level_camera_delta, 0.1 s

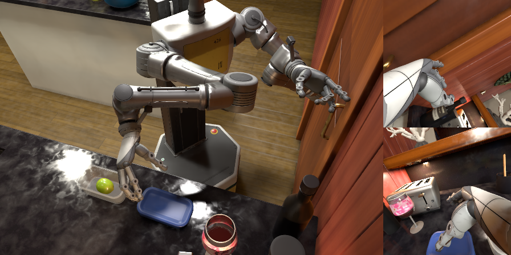R -141 744 446, 61 64 -48, -53 -12 -84, 104, tips 9 -10 133, 25 112 135, 7 113 135, -11 113 131. L 304 603 619, -41 -13 -90, -91 0 41, 61, tips 15 -29 134, 28 -141 119, 6 -72 135, -11 -113 131. Camera 901, -3 76 65, 100 4 0

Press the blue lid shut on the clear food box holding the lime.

R518549492508488512500 L501500500500500500502t500500500i501495496m500500500
